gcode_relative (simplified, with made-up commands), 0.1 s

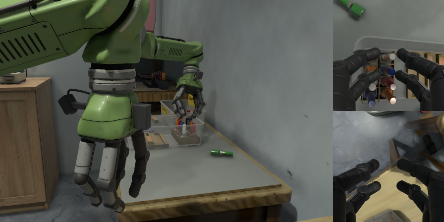R 389 -58 134, -1 0 -100, 17 99 0, 24, tips 18 -20 147, 18 20 147, -18 20 146, -18 -20 146. L 411 510 111, 3 -53 -85, -88 -41 24, 22, tips 18 19 147, 18 -19 147, -18 -19 147, -18 18 147. Base. Camera 533 -370 337, -21 95 -23, 97 22 1

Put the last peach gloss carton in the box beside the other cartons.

T1 G91 G1 X0.0 Y0.0 Z0.0 A0.0 B0.0 C0.0 S24.3
T2 G91 G1 X-1.0 Y1.3 Z6.7 A0.0 B0.0 C0.5 S38.0
T2 M100 (thumb) 0.0 5.7 0.0
T2 M100 (index) 0.0 -5.6 0.0
T2 M100 (middle) 0.0 -5.7 0.0
T2 M100 (ring) 0.0 5.7 0.0
